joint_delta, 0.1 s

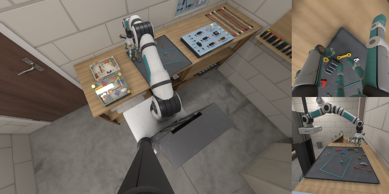R joints 11 64 55 0 61 94, 756 -135 72, 0 1 -100, -27 -96 -1, 38, tips 0 -27 146, 108 -35 133, 16 22 146, -16 21 146, -112 -37 129. Torso joints 765. Base. Camera -8 157 825, 31 -19 -93, -51 -86 0

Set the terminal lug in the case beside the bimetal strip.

R506498504498495498499t500500500i504499495m500500500r500499500l500500501 B500500500
